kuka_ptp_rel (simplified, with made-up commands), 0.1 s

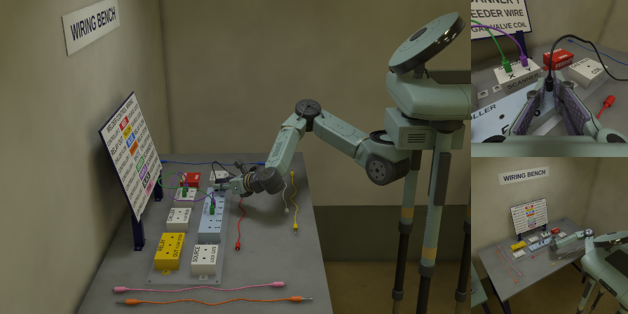R joints 49 108 -103 125 -146 100 116, 799 -71 69, 75 -58 -33, -61 -79 1, 14. Torso joints 597. Base. Camera 641 1672 877, 5 -93 -37, -100 -4 -3

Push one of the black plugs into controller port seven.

PTP_REL {A1 -0.10, A2 0.24, A3 -0.01, A4 0.20, A5 -0.20, A6 0.41, A7 0.12}
GRIP(0.3)
